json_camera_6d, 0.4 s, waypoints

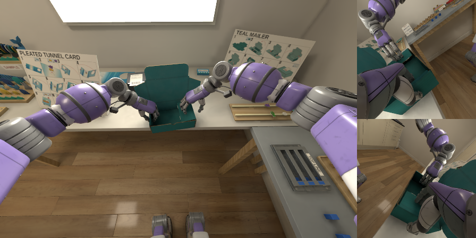R 70 -41 593, -1 60 80, -99 8 -7, 57, tips 15 11 124, 21 82 125, 4 84 126, -12 83 122. L -141 3 612, 1 59 81, -100 4 -2, 3, tips 18 -39 123, 19 -57 125, 4 -56 124, -13 -55 121. Base. Camera 1329, 0 -60 -80
{"right": {"position": [0.070, -0.041, 0.593], "rotation": [0.102, 0.800, -0.591, -0.995, 0.075, -0.070], "gripper": 0.057, "thumb": [0.015, 0.011, 0.124], "index": [0.021, 0.082, 0.125], "middle": [0.004, 0.084, 0.126], "ring": [-0.012, 0.083, 0.122]}, "left": {"position": [-0.141, 0.003, 0.612], "rotation": [0.050, 0.806, -0.590, -0.999, 0.044, -0.024], "gripper": 0.003, "thumb": [0.018, -0.039, 0.123], "index": [0.019, -0.057, 0.125], "middle": [0.004, -0.056, 0.124], "ring": [-0.013, -0.055, 0.121]}, "base": [0.000, 0.000, 0.000]}

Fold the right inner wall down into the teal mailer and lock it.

{"right": {"position": [0.064, -0.042, 0.603], "rotation": [0.132, 0.797, -0.590, -0.991, 0.103, -0.082], "gripper": 0.043, "thumb": [0.015, 0.018, 0.124], "index": [0.021, 0.074, 0.125], "middle": [0.004, 0.077, 0.125], "ring": [-0.012, 0.075, 0.122]}, "left": {"position": [-0.142, 0.010, 0.619], "rotation": [0.053, 0.802, -0.594, -0.999, 0.043, -0.031], "gripper": 0.000, "thumb": [0.020, -0.069, 0.108], "index": [0.020, -0.040, 0.118], "middle": [0.004, -0.048, 0.120], "ring": [-0.012, -0.052, 0.120]}, "base": [0.000, 0.000, 0.000]}
